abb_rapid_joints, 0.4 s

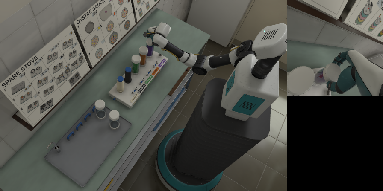R joints 29 13 88 -16 -92 46, 535 -395 193, 0 1 -100, 58 -81 0, 52, tips 15 13 124, 24 80 125, 6 80 125, -10 43 56, -22 42 51. Torso joints 452. Base. Camera 352 785 1485, 8 -51 -86, -96 -27 8
MoveAbsJ [28.5,12.7,87.9,-16.4,-92.1,46.4], vmax, fine, tool0;
g_MoveTo 51.6;
Set_thumb [14.8,13.1,124.4];
Set_index [23.9,79.7,125.3];
Set_middle [6.3,79.7,125.3];
Set_ring [-10.0,43.0,55.9];
Set_little [-21.8,42.2,51.1];
Set_torso [451.5];
Set_base [0.0,0.0,0.0];

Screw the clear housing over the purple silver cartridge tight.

MoveAbsJ [43.4,6.8,61.0,-33.3,-107.6,88.5], vmax, fine, tool0;
g_MoveTo 36.7;
Set_thumb [18.0,27.2,123.2];
Set_index [23.6,72.8,124.5];
Set_middle [6.2,73.4,124.2];
Set_ring [-10.3,42.5,56.1];
Set_little [-21.4,42.2,51.1];
Set_base [-0.1,-0.2,0.0];
